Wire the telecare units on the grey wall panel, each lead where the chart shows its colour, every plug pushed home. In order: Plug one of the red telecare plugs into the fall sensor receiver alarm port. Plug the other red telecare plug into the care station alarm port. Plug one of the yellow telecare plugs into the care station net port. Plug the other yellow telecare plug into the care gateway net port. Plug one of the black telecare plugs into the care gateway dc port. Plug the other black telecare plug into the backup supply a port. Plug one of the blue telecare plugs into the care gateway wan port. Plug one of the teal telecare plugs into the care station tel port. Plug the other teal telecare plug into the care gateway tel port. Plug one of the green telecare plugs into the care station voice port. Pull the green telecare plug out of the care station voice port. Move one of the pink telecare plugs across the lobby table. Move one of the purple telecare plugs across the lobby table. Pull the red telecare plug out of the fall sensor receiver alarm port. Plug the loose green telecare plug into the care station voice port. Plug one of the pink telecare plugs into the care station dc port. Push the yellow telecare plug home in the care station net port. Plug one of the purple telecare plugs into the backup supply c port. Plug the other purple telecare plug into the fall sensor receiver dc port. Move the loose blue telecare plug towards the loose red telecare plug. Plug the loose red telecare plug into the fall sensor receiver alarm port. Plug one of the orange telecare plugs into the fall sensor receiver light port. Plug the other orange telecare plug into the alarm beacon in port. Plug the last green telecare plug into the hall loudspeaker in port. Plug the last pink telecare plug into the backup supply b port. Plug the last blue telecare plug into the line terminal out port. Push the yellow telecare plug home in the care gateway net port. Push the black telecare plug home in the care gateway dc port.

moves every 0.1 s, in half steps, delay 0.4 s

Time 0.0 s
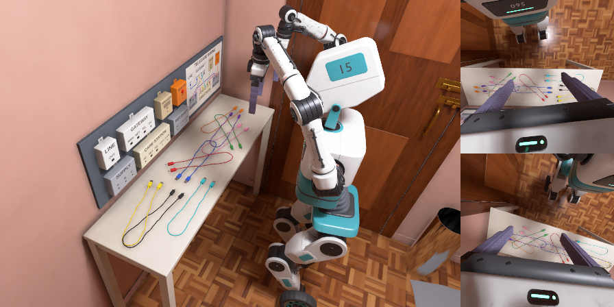C541 R565670595500600500474500403128e629638613 L534665519500600500474500403128e566629459

hold
B500500503
B500500512
B500500523
B500500534
R498500498 L498500498 B500500544
B500500554
L500500498 B500500562
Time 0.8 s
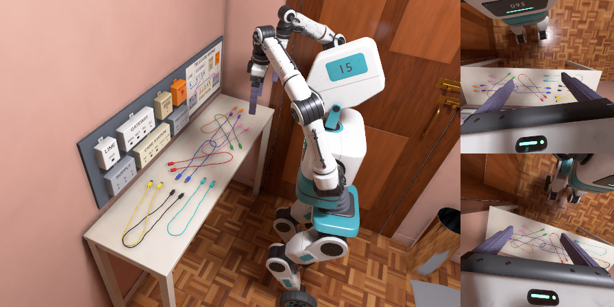C541 R562670593500600500477500403128e627638613 L534665517500600500477500403128e566629458

B500500568
B500500572
R498500500 B500500575
B500500576
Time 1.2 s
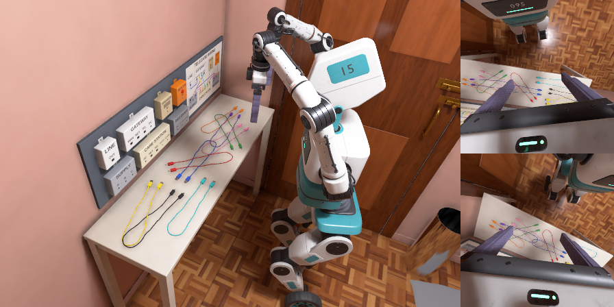C541 R550670583500600500491500400128e612638612 L532665503500600500491500400128e573629450

B500500576
B500500574
B500500569
B500500563
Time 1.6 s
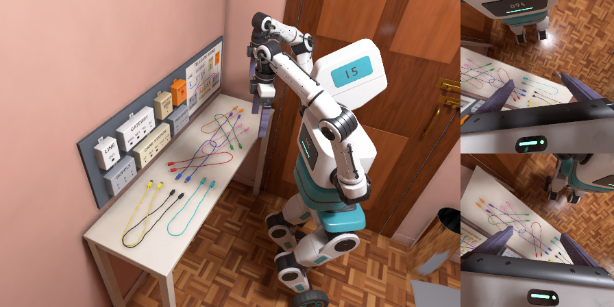C541 R532670561500600500517500401128e582638604 L535665479500600500517500401128e589629438

B500500556
B500500548
R502500502 B500500538
B500500528
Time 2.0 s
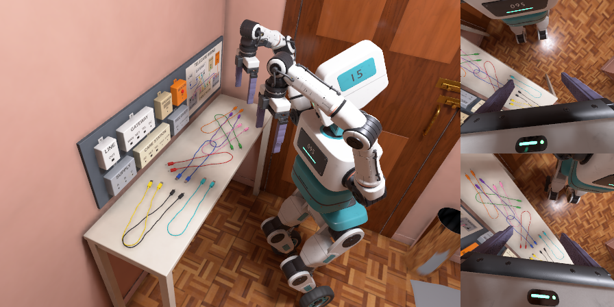C541 R522670542500600500535500406128e566638595 L542665462500600500535500406128e601629433

L500500502 B500500516
R500500502 B501500505
B508500500
L498500502 B519500500
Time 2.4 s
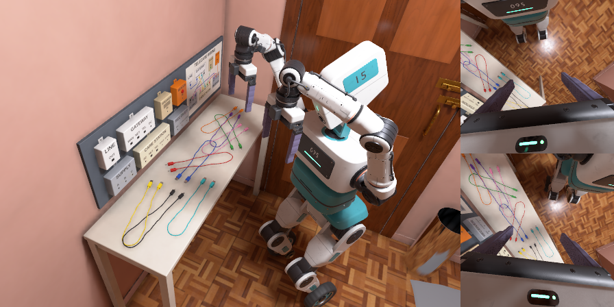C541 R518670526500600500549500413128e552638584 L548665451500600500549500413128e613629429

B531500500
B541500500
B550500500
B557500500
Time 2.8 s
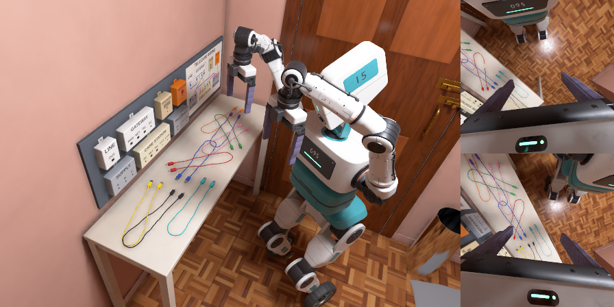C541 R515670524499600500549500413128e548638581 L546665449500600500549500413128e610629428

B561500500
B563500500
B564500500
B562500500
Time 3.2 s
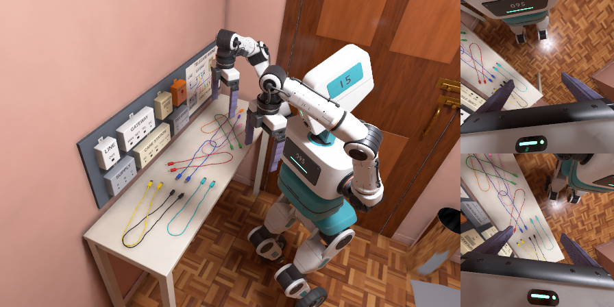C541 R496670514500600500549500413128e529638571 L527665438500600500549500413128e592629417

B557500500
B550500499
B542500499
B533500500
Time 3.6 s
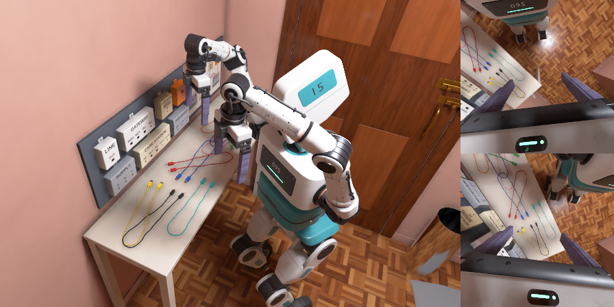C541 R471670499500600500549500413128e505638557 L502665424500600500549500413128e567629403

B522500500
B510500500
B502500497
B499500489
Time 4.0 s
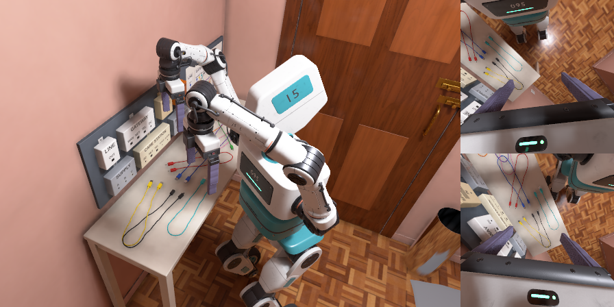C541 R454670490500600500549500413128e488638547 L485665414500600500549500413128e550629394

B500500479
B500500469
R500500502 B501500460
B501500452
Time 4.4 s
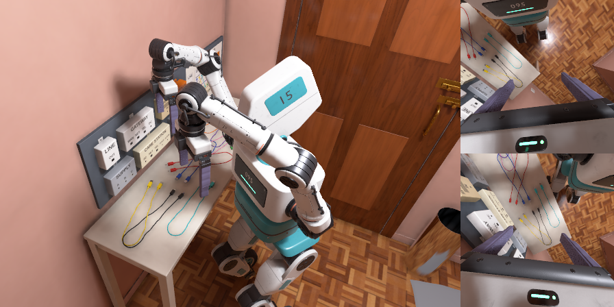C541 R453670490500600500548500412128e487638547 L483665414500600500548500412128e547629393

L500500502 B500500445
R500502502 B500500438
B500500432
B500500428
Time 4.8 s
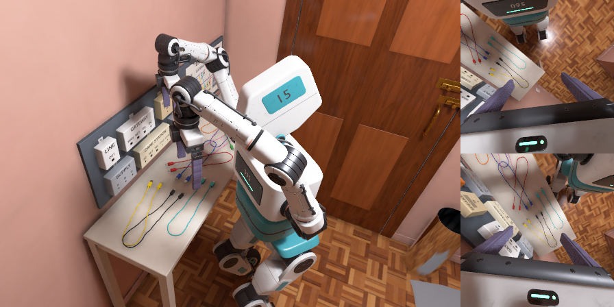C541 R456670501500600500539500408128e493638553 L478665422500600500539500408128e541629394

B500500424
B500500422
B500500421
B500500422
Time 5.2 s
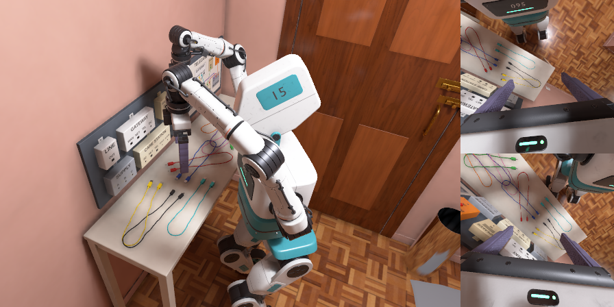C541 R465670521500600500520500402128e511638564 L471665440500600500520500402128e528629399

B500500424
B500500427
B500500431
B500500436
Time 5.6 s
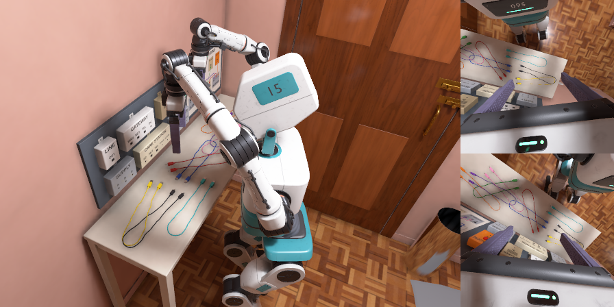C541 R481670542500600500496500400128e536638573 L467665462500600500496500400128e513629409

B500500443
B500500450
B500500458
B500500467
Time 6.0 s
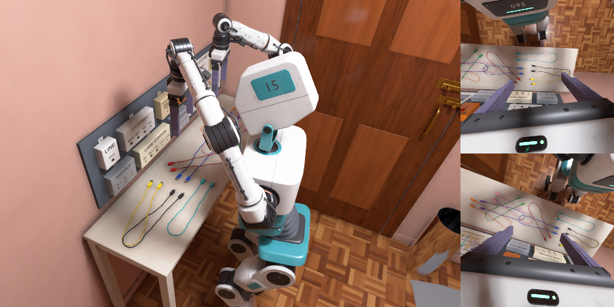C541 R502670559500600500472500404128e566638576 L469665485500600500472500404128e499629424

R498500500 B500500477
B500500486
R498500498 L498500498
hold
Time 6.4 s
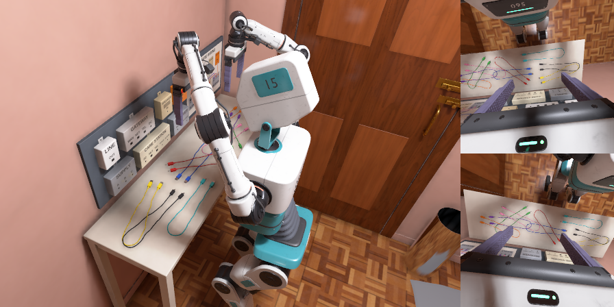C541 R514670566500600500460500408128e578638574 L472665496500600500460500408128e495629431

hold
hold
hold
L461492491513500509460e475504463
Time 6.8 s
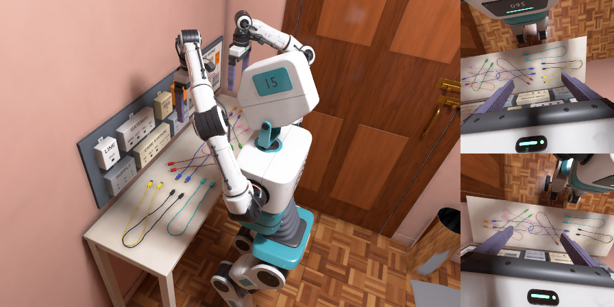C541 R517670567500600500457500410128e583638573 L473665499500600500457500410128e493629434

L420484483528500515460e447512427
L407480476533500519460e443520416
L410476479532502522460e460520419
L416472480530502524460e478514425
L421470479528500524460
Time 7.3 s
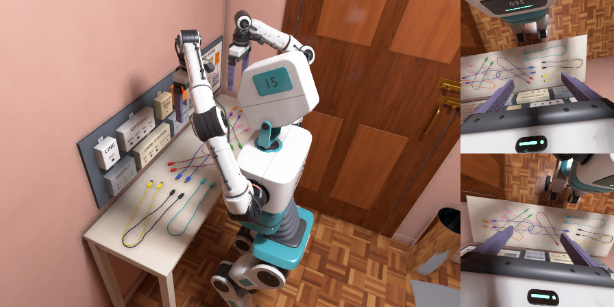C541 R517670567500600500457500410128e583638573 L467664497495600507457504410128e487631426

L423468475528500526460
L426466474527502528460
L430462474525502527473e480530435
L434458473525500527500
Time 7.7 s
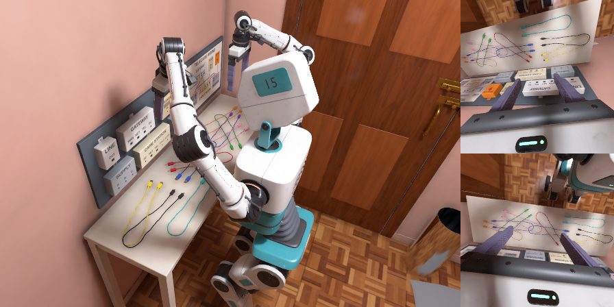C541 R517670567500600500457500410128e583638573 L448658493480593530454518413088e481634409

L437456470525498529500
L441454466523498531500
L446452463523500531500e492536448
L450448462523500531500e489542449
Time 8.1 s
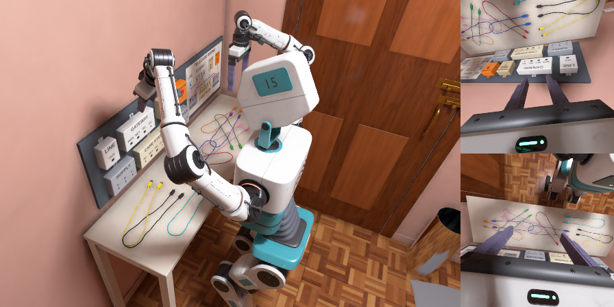C541 R517670567500600500457500410128e583638573 L433651488465581547449525418048e478639398

L453448458521498530500
L459446458518496532500
L466444455518496534500
L471442452518496534500e496542458
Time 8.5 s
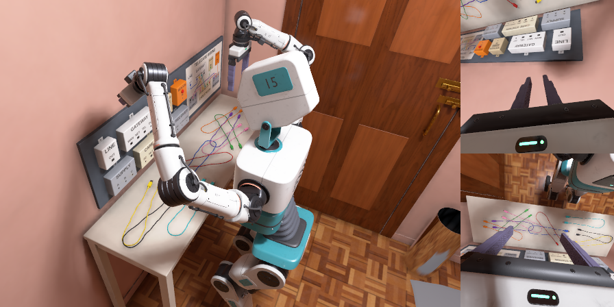C541 R517670567500600500457500410128e583638573 L419640479447559561443528423031e476648382

L473442448518496532500
L478444447516496534500
L486442446514496535500
L490442443514494535500
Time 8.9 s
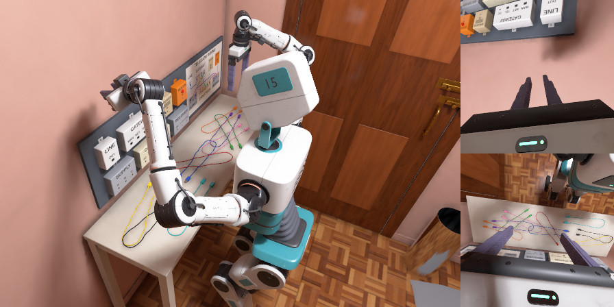C541 R517670567500600500457500410128e583638573 L410628469433534566438524425031e476657372

L495444442514494535500
L501446441512494535500
L507448440510492534500
L514448439510492534500
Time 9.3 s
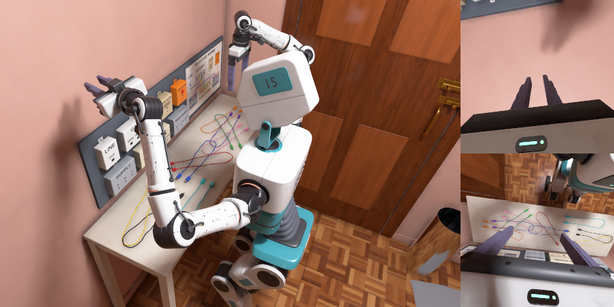C541 R517670567500600500457500410128e583638573 L406616459427511567435517426031e476663366

L518450438510492534500
L522454437507492536500
L528456440507490536500
L534458441505490536500
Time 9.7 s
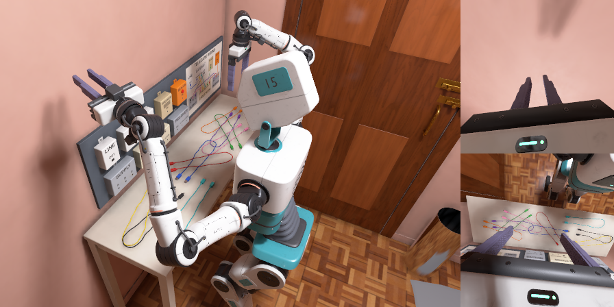C541 R517670567500600500457500410128e583638573 L406604446424485563436507424031e478672359

L539462444503490535500
L543464445503488535500
L547468448503488535500
L550472450502488535500
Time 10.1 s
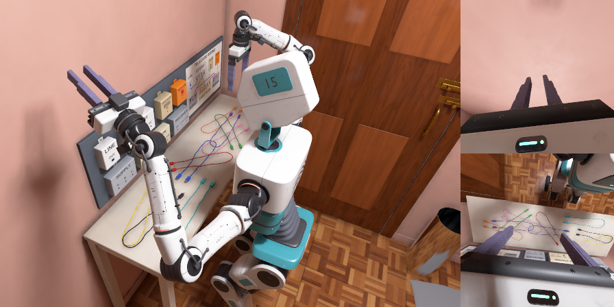C541 R517670567500600500457500410128e583638573 L411594432427461556441495419031e481680354

L554476453499488536500
L555480457499486536500
L558486462498486534500
L562488465496486534500
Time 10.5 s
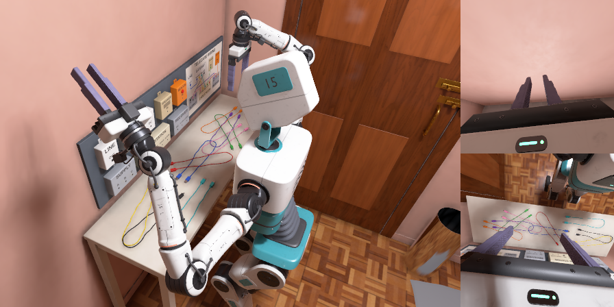C541 R517670567500600500457500410128e583638573 L422585419437439548453480414031e485690349

L563492469496486534500
L564496473496486534500
L563500477494484533500
L564504484492484533500
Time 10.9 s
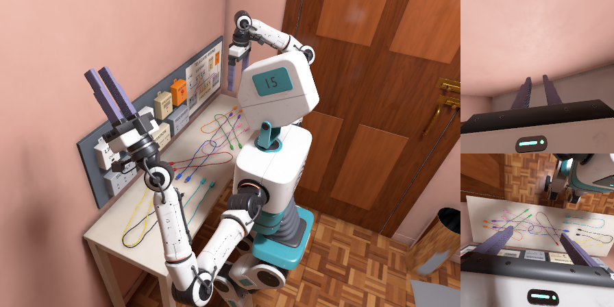C541 R517670567500600500457500410128e583638573 L435581409451424543470468410031e489697347

L563508488492484533500
L562512494490484533500
L562516497488482530500
L559520501488482530500e526522493
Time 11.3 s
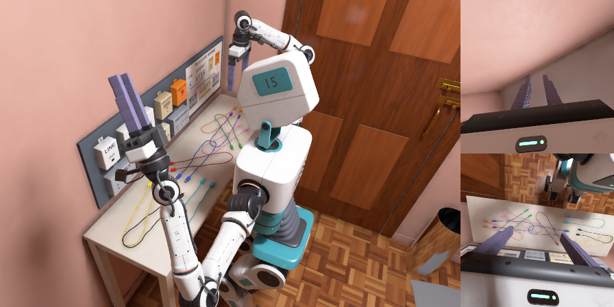C541 R517670567500600500457500410128e583638573 L449581404467416542490459409031e493704345

L556524507486482530500e523522494
L553526510486482530500e521522496
L550530516484482530500
L547534519483482527500
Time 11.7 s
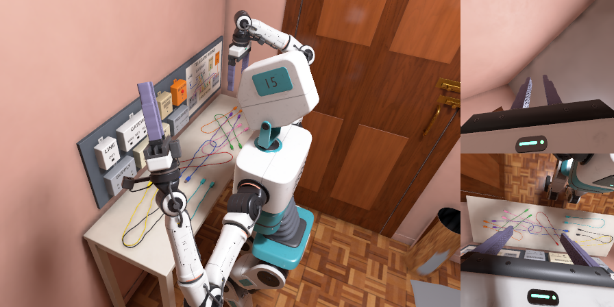C541 R517670567500600500457500410128e583638573 L461583403480413545510452413031e496709345

L543538522483482527500
L538542524483482527500
L532544526481480525500
L527546530479480525500
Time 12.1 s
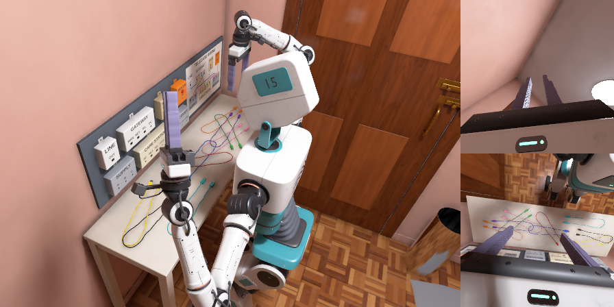C541 R517670567500600500457500410128e583638573 L474590405494416554536448423031e502714343

L523550531479480525500
L518552532477480522500
L512554531476480522500
L507556530476480522500
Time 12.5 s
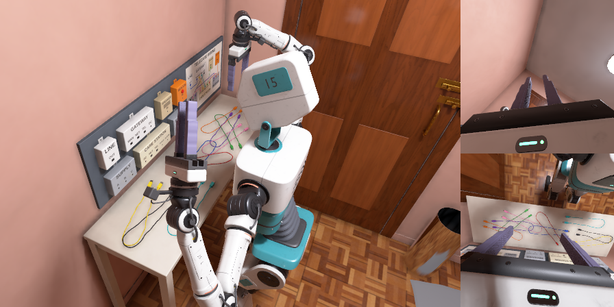C541 R517670567500600500457500410128e583638573 L482598410500422563555448435031e506717343

L502558531476480520500
L496560532474480519500
L492562529474480518500e516510501
L487564524475480516500
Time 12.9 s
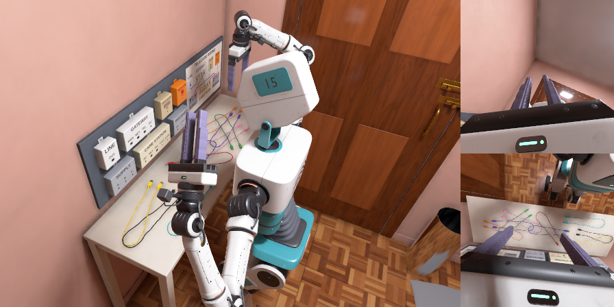C541 R517670567500600500457500410128e583638573 L486611418502436577575450457031e513721343

L482566521473480515500
L478566520471478515500
L474566518471478513500
L471566513471480513500
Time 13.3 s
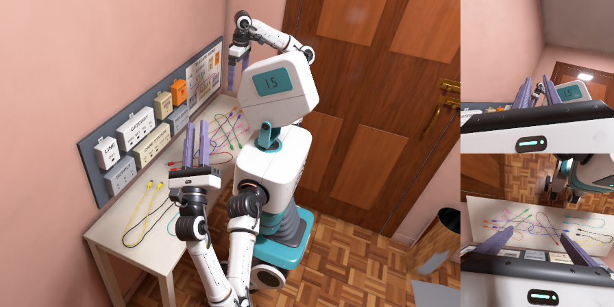C541 R517670567500600500457500410128e583638573 L485625424497452587587456478031e518723343

L466568508471480511500
L463568503470478510500e520500500
L462568499470478509500e518498501
L460568495470478507500e522496500
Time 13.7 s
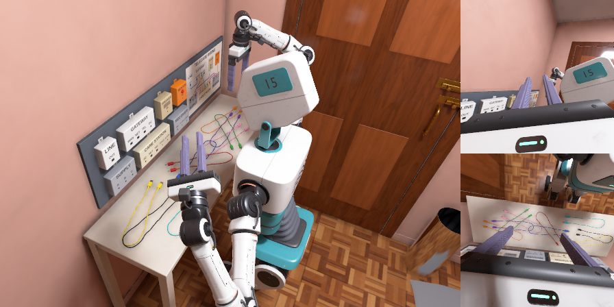C541 R517670567500600500457500410128e583638573 L480640428487470594593464502031e523723343

L458568488468478506500e523492498
L460562484471480505500e523492498
L476538489481488503500e513494498
hold
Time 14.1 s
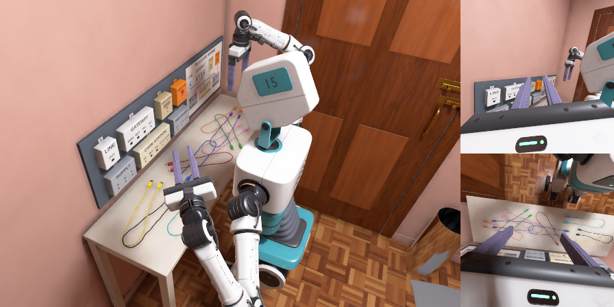C541 R517670567500600500457500410128e583638573 L472653429474487596594473521031e527724343

hold
L500500500
L496504497498498500500
L480528488488490500500
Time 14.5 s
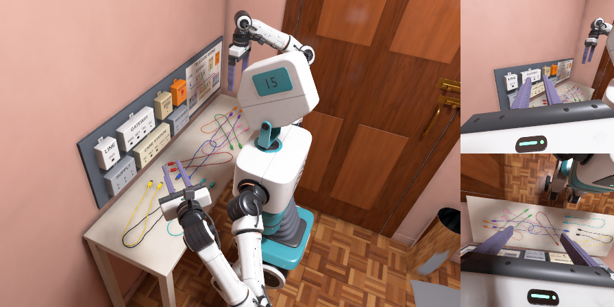C541 R517670567500600500457500410128e583638573 L465665426462504592591482538031e531722343

L464552475477482502500
L460562466471478501500
L458564462469476500500
L460562456468476498500e520486500
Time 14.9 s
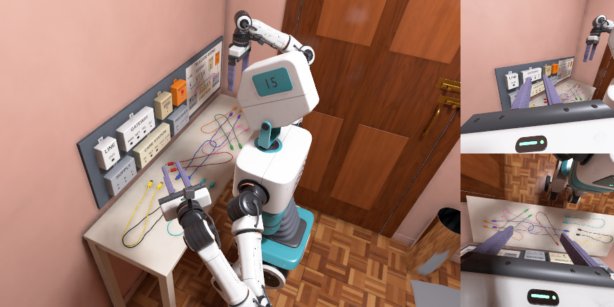C541 R517670567500600500457500410128e583638573 L464667426460507591590483541031e532722343

L464554454470480496500
L479532470482488499500
L494512489
hold
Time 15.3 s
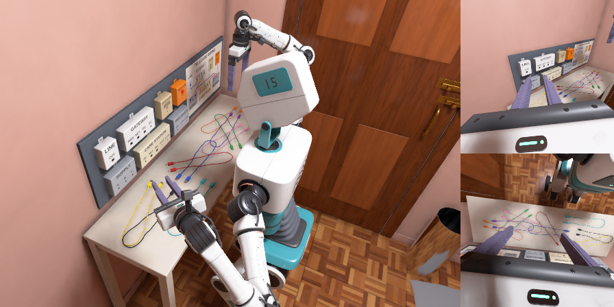C541 R517670567500600500457500410128e583638573 L456679419447523582583493555031e537720343

hold
hold
R500510500e500512500 L500510502e498508498
R500526500e500528500 L500526502e500524500
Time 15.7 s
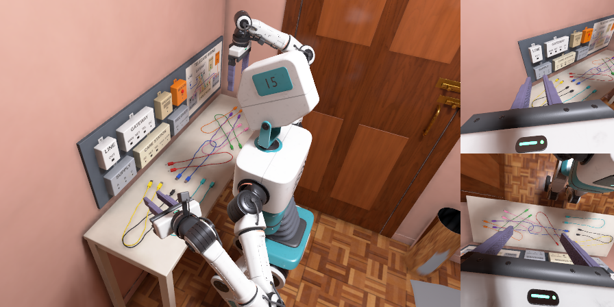C541 R517670567500600500457500410128e583638573 L451686413440534572577500564031e539718343

R500538500e500538500 L500536500e500538500
R500538500e500540498 L500536500e498540500
R500528500e498530498 L500528500e498530500
R500512500e498514500 L500512500e498514500
hold
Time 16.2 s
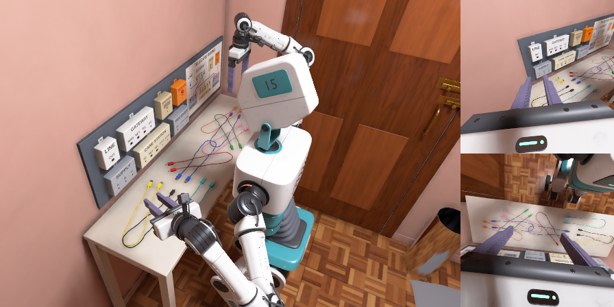C541 R517673567500600500457500410128e583641573 L451689413440534572577500564031e539720343

hold
L500502500
hold
R498502500500500500460 L500502500
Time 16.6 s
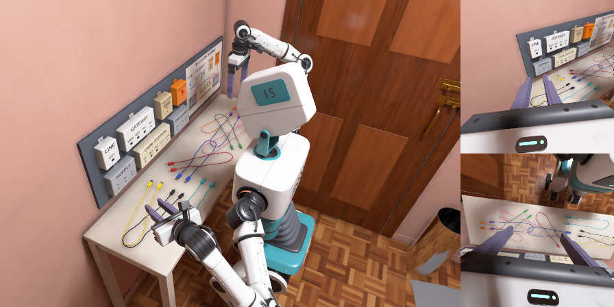C541 R517679567500600500457500410128e583647573 L451695413440534572577500564031e538727343

R494506497498504498460 L498506498496502497500
R491512496499512496460 L494514497493506495500
R481524492497520493500 L489524496488512490500
R472532489494526491460 L485534495482516486500
R466536487492530490460 L483540495479518484500
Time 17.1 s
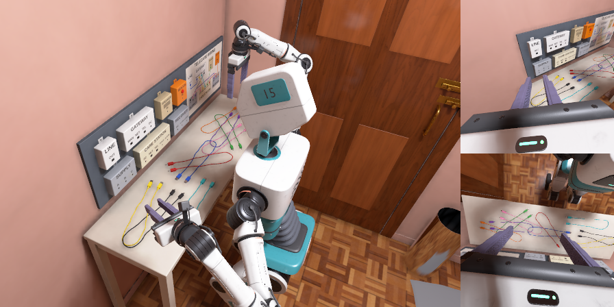C541 R517680567500600500456500410128e582647573 L451696413441535572578500563031e538726343

R466538487492534490460 L483544493476520485500
R466538487492534490465e462508509 L483544491474520485500
R464540487491534492500e460516517 L481544490474520487500
R465540489489534492500e463520522 L481544492474520489500
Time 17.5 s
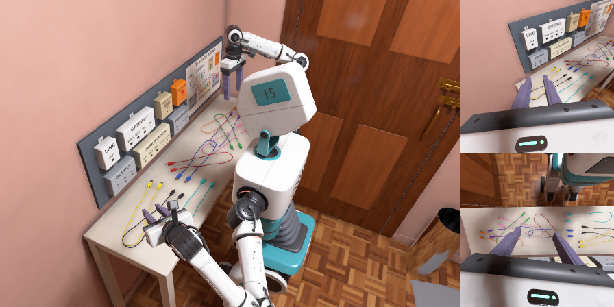C541 R511686565507600495440500420066e577646572 L448702411453549573584500554031e530720340

R466538487489534492500e466520520 L483542493474520489500
R464538487489534494500e470520519 L485540493476518489500
R463540489489534494500e474524521 L487538493477516492500
R465540489487534495500e478524520 L491528494481512494500
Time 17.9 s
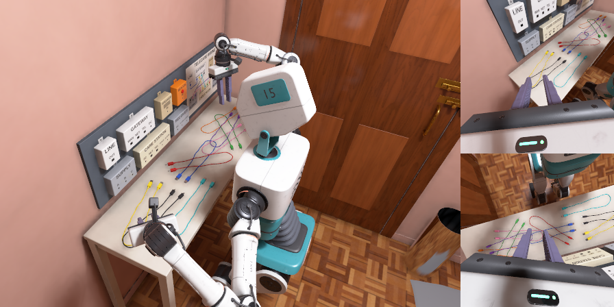C541 R503695562512598486421500439031e568648575 L444712410471567568592500539031e518713339

R465540489487532495500e482526521 L493518497488508498500
R465538489486532497500e485530526 L496508497494504499500
R465538489486534497500e490526522
R465540489488534498500e493520515
